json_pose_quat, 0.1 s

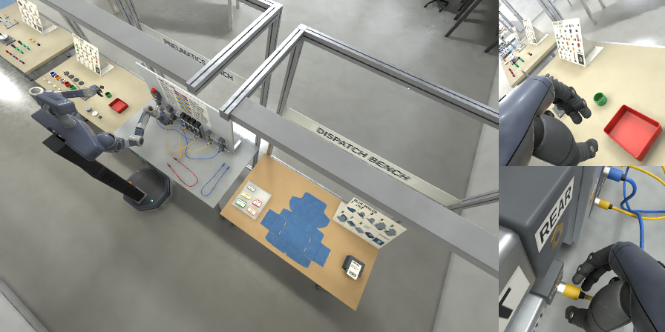R 617 -89 908, 40 16 -90, -1 -98 -17, 27, tips 15 25 125, 24 67 125, 6 66 126, -10 41 63, -22 40 56. L 407 458 1112, 17 14 -97, -44 -87 -21, 27, tips 15 -26 125, 23 -68 126, 6 -68 125, -10 -40 66, -21 -39 59. Base. Camera -4 -1365 2604, 36 20 -91, 56 -83 4
{"right": {"position": [0.617, -0.089, 0.908], "rotation": [0.085, -0.976, 0.023, -0.201], "gripper": 0.027, "thumb": [0.015, 0.025, 0.125], "index": [0.024, 0.067, 0.125], "middle": [0.006, 0.066, 0.126], "ring": [-0.010, 0.041, 0.063], "little": [-0.022, 0.040, 0.056]}, "left": {"position": [0.407, 0.458, 1.112], "rotation": [0.090, -0.966, 0.235, -0.066], "gripper": 0.027, "thumb": [0.015, -0.026, 0.125], "index": [0.023, -0.068, 0.126], "middle": [0.006, -0.068, 0.125], "ring": [-0.010, -0.040, 0.066], "little": [-0.021, -0.039, 0.059]}, "base": [0.000, 0.000, 0.000]}

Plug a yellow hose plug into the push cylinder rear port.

{"right": {"position": [0.611, -0.090, 0.913], "gripper": 0.026, "thumb": [0.016, 0.026, 0.124], "middle": [0.006, 0.067, 0.126], "ring": [-0.010, 0.041, 0.064], "little": [-0.022, 0.040, 0.058]}}
